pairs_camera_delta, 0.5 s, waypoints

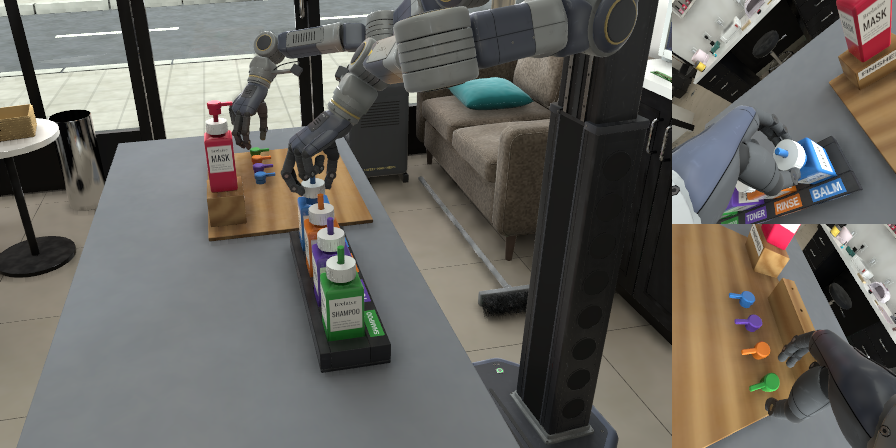R -210 -217 1653, 3 89 46, -53 41 -74, 53, tips 15 13 124, 24 81 125, 6 81 125, -10 40 66, -22 39 59. L -41 -71 1155, 4 88 47, 96 -16 22, 35, tips 16 -21 124, 24 -71 125, 6 -71 125, -10 -40 62, -21 -39 56. Base. Camera 627, -3 -88 -46

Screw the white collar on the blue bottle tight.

R: position x=+0 y=+1 z=+0 rotation rx=+0.0 ry=-0.3 rz=-0.1 thumb thumb_x=+0 thumb_y=+0 thumb_z=+0 index index_x=+0 index_y=+0 index_z=+0 ring ring_x=+0 ring_y=+1 ring_z=+0 little little_x=+1 little_y=+1 little_z=-1 | L: position x=+2 y=+1 z=+1 rotation rx=+2.0 ry=+43.9 rz=+23.2 grip=-15 thumb thumb_x=+0 thumb_y=-18 thumb_z=-4 index index_x=-1 index_y=+10 index_z=-2 middle middle_x=+0 middle_y=+8 middle_z=-2 ring ring_x=+0 ring_y=-1 ring_z=-6 little little_x=+0 little_y=-1 little_z=-4 | base forward=+0 left=+0 turn_left=+0.0
